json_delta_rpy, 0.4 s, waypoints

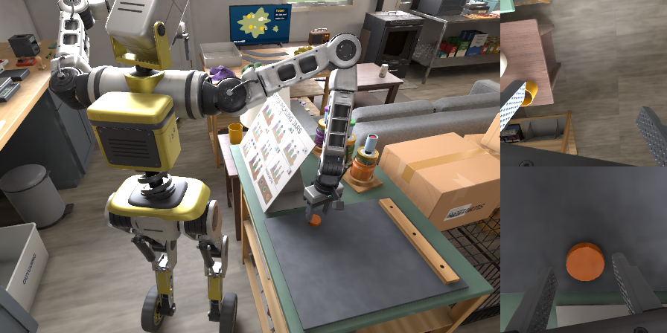R 1 -493 832, 4 3 -100, -54 84 0, 55. L 478 86 1155, 0 0 -100, 0 100 0, 110. Base. Camera -659 -343 1530, 78 8 -62, 11 -99 1

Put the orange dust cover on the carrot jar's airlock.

{"right": {"position": {"x": 5.5, "y": 4.4, "z": -27.9}}, "left": {"position": {"x": 0.0, "y": -0.2, "z": 0.0}}}
